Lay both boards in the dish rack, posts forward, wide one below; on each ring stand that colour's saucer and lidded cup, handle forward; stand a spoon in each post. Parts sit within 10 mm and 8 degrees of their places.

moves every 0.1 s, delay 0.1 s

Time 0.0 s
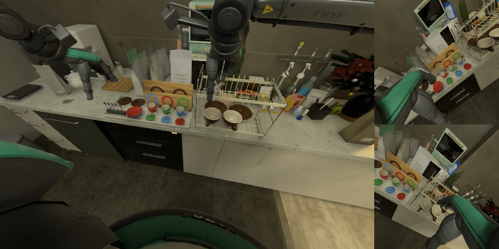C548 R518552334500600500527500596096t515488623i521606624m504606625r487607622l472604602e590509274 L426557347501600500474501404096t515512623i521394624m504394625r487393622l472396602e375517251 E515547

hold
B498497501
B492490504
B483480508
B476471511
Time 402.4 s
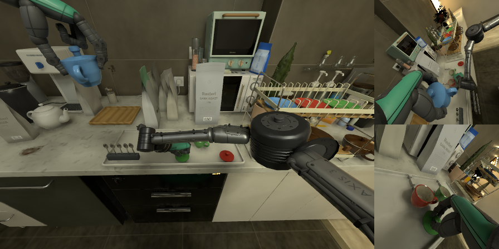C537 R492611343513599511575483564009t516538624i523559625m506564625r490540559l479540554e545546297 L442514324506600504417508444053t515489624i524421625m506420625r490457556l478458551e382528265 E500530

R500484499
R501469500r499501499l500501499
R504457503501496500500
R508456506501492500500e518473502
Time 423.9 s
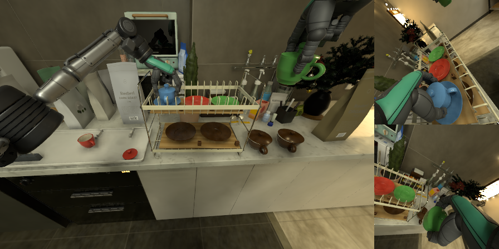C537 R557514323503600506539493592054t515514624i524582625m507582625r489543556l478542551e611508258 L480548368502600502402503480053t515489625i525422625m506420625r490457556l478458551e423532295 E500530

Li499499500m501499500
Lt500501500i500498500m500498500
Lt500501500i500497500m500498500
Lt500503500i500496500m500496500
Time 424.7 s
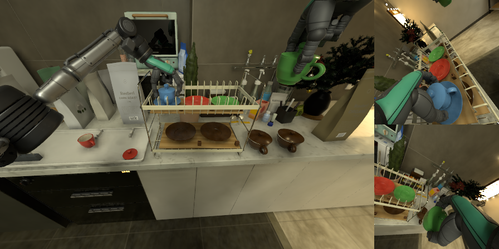C537 R557514323503600506539493592054t515514624i524582625m507582625r489543556l478542551e611508258 L480548368502600502402503480073t515498625i524410625m506410625r490459559l479460553e423532295 E500530

Lr500501503
Lr500500502l500500502
Lr500500502l500500502
Lr500500502
Ll501500502
L500497500r500500501
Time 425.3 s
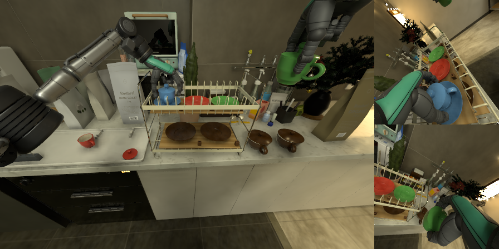C537 R557514323503600506539493592054t515514624i524582625m507582625r489543556l478542551e611508258 L480548368502600502402503480076t515499625i524408625m507408625r490460565l478461558e423532295 E500530

L500486500
L500474500l500500501
L500466499
L500464498
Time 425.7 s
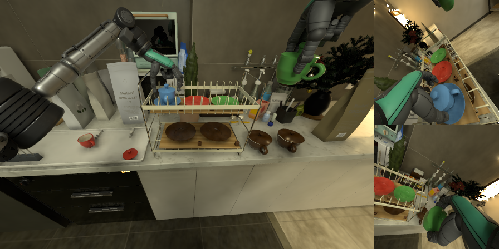C537 R557514323503600506539493592054t515514624i524582625m507582625r489543556l478542551e611508258 L480541368502600502402503480076t515499625i524408625m507408625r490460566l479461559e425529296 E500530

L499460496
L500460494
L500466494
L500477495
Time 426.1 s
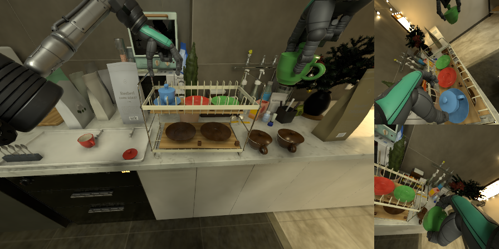C537 R557514323503600506539493592054t515514624i524582625m507582625r489543556l478542551e611508258 L480526366502600502402503480076t515499625i524408625m507408625r490460566l479461560e431520295 E500530

L499488497
hold
hold
hold
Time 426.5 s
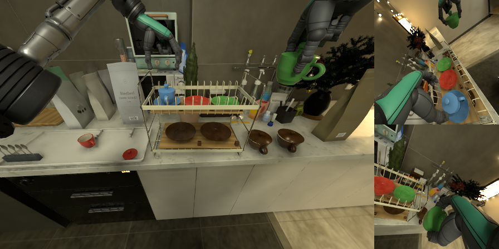C537 R557514323503600506539493592054t515514624i524582625m507582625r489543556l478542551e611508258 L480522365502600502402503480076t515499625i524408625m507408625r490460566l479461560e434516294 E500530

hold
R493500510499504500500 L496499494501495500500
R484500522499509500500e479481514 L490499488501490499500
R475501534498513500500e467469517 L481499483501485498500e448517491
R470500539498516500500e458466518 L477499479501482498500
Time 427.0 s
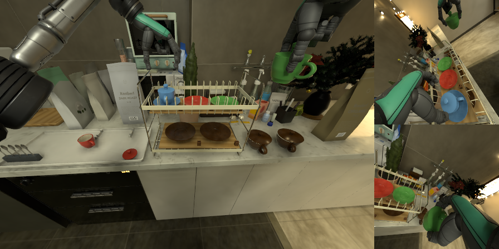C537 R553514329503600505546495589054t515514624i524582625m507582625r489543556l478542551e603502263 L477521362502600503404503472076t515499625i524408625m507408625r490460566l479461560e421520293 E500530

R470500541497517500500e450470523 L477498476502481498500
R472501541498517500500e446480527 L479498475502481498500
R478504543498515500500t502522496e449491528 L481498476501481498500
R484510545499512500500e453501528 L481498476501481498500
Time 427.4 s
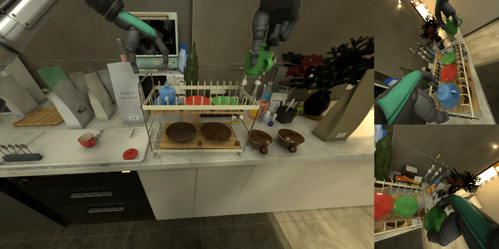C537 R543515345503600500565498576054t515514624i524582625m507582625r489543556l478542551e584493273 L469521353504600507415507448076t515499625i524408625m507408625r490460566l479461560e404525285 E500530

R494514545500507500500e466508523 L480497477501481498500
R503518542e477512519 L479498476501480498500
R508516533501501500500 L479497476501480498500
R508512523 L480497476502481499500
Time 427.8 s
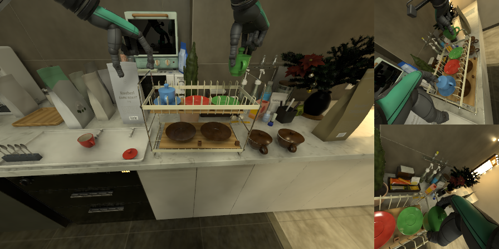C537 R540520360503600498571499570054t516514624i524582625m507582625r489543556l478542551e574495280 L461520345504599509430510429076t515499625i524408625m507408625r490460566l479461560e394526278 E500530

R504505511 L480497476502481499500
L479498476501481499500
R500499500 L479498476501481498500
L479498476501481498500
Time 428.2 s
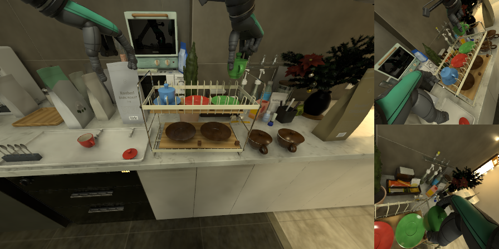C537 R542524367503600498572499570054t516514624i524582625m507582625r489543556l478542551e571498282 L453520336504599513452513413076t515499625i524408625m507408625r490460566l479461560e385527269 E500530

L479498477501480499500
L479498477501480499500
L480498478501481499500
R500499499 L481498479501483499500e491497481
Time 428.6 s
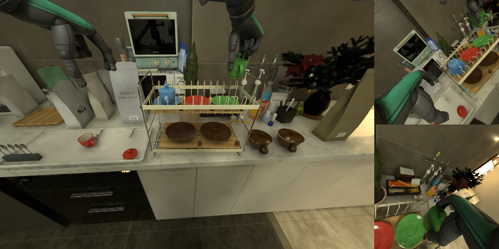C537 R542524367503600499571499570054t516514624i524582625m507582625r489543556l478542551e571498282 L444519327502599516478516404076t515499625i524408625m507408625r490460566l479461560e380527261 E500530

L485498483501487499500
L490498488501491499500
L496499494500495500500
hold
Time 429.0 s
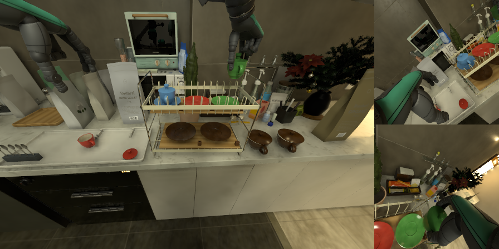C537 R542524367503600499572499570054t516514624i524582625m507582625r489543556l478542551e571498283 L438519320501598518497518402076t515499625i524408625m507408625r490460566l479461560e377527254 E500530

hold
L500500500
hold
hold
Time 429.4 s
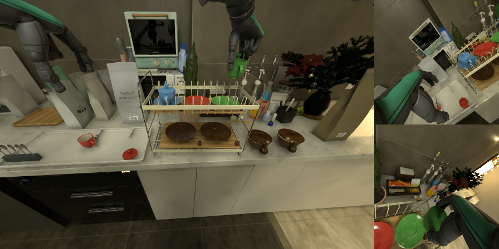C537 R542524367503600499572499570054t516514624i524582625m507582625r489543556l478542551e571498282 L437518320500598518499518402076t515499625i524408625m507408625r490460566l479461560e377526254 E500530

hold
R497513499
R493527499501500500500t500522496
R491540499502500500500
R490543500503500501500e511511503
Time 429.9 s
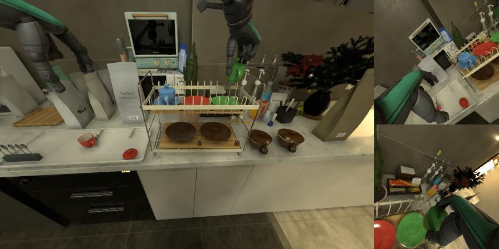C537 R541529367503600499571498570054t516514624i524582625m507582625r489543556l478542551e573500283 L437519320500598518499518402076t515499625i524408625m507408625r490460566l479461560e377526255 E500530

R493538499
R496528499
R499520499
R500517500
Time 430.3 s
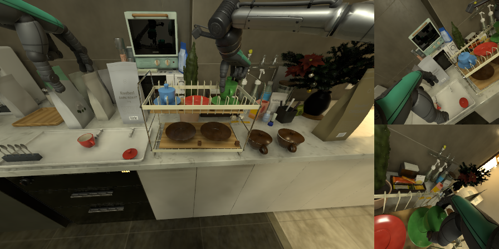C537 R538544366502600502571497570054t515514624i524582625m507582625r489543556l478542551e577504284 L437518320500598517499517402076t515499625i524408625m507408625r490460566l479461560e377526254 E500530

R501510500
R501503500
hold
hold
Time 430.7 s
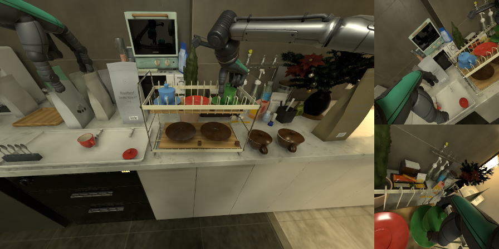C537 R538549366502600502571497570054t515514624i524582625m507582625r489543556l478542551e578506285 L437518320500598517499517402076t515499625i524408625m507408625r490460566l479461560e377526254 E500530

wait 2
R500501500
R500502500
R500503499
R500503499
R500504499
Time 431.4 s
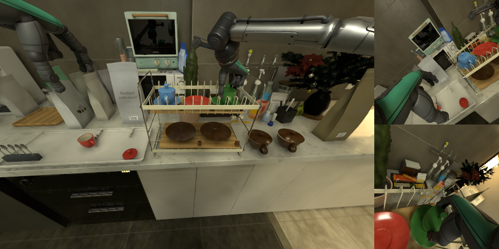C537 R538549366502600502571497570054t515514624i524582625m507582625r489543556l478542551e578506285 L437518320500598517499517402076t515499625i524408625m507408625r490460566l479461560e377526254 E500530

R500499500
hold
hold
hold
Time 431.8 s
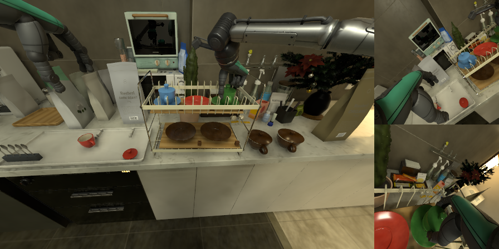C537 R538550366502600502571497570054t515514624i524582625m507582625r489543556l478542551e578506285 L437518320500598517499517402076t515499625i524408625m507408625r490460566l479461560e377526255 E500530

R500499499
hold
Rt501516498i499492499m500490498
Rt500506500i500497500m500497500
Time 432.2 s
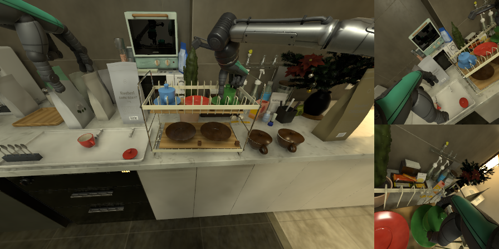C537 R538550366502600502571497570054t515513624i524582625m507582625r489543556l478542551e578506285 L437518320500598517499517402076t515499625i524408625m507408625r490460566l479461560e377526255 E500530

Rt500499500i500501500m500501500
Rt500499500i500502500
Rt500499500i500502500m500502500
Rt500498500i500502500m500502500
R500500500t500494500i500505500m500506500r500499501l500499501
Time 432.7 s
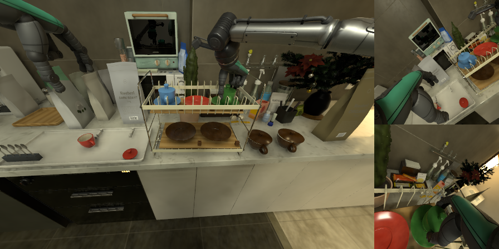C537 R538549366502600502571497570058t515511624i524584625m507584626r489543556l478542551e578506285 L437518320500598517499517402076t515499625i524408625m507408625r490460566l479461560e377526255 E500530

Rt500490500i500509500m500509500r500500503l501498504
Rt500492500i500507500m500506500r500499504l500499503
Ri500502500r501497504l501498505
Rr500498505l500500503
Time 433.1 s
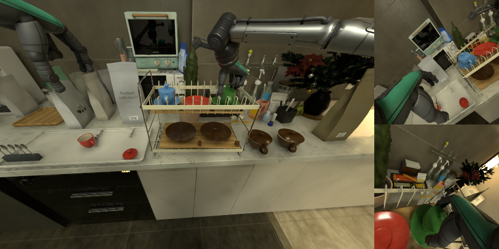C537 R538550366502600502571497570075t515502624i524593626m507593626r490542559l478541554e578506285 L437518320500598517499517402076t515499625i524408625m507408625r490460566l479461560e377526255 E500530

Rr500499505l500500503
Rl501500502
Rr500500502l501500501
Rl501500501
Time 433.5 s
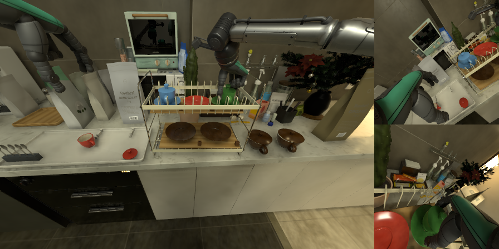C537 R538550366502600502571497570077t515501624i524592626m507593626r490540565l478540558e578506285 L437518320500598517499517402076t515499625i524408625m507408625r490460566l479461560e377526255 E500530

Rr500500501
R500493499l500499501
R500482499
R500471499
R500466499
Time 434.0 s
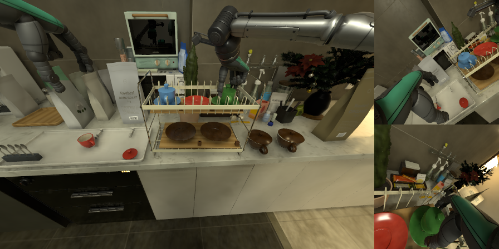C537 R538545366502600502571497570077t515501624i524592626m507593626r490540566l478539559e578505285 L437518320500598517499517402076t515499625i524408625m507408625r490460566l479461560e377526254 E500530

R499463498
R499460495e491486494
R500461494e492484492
R500469493
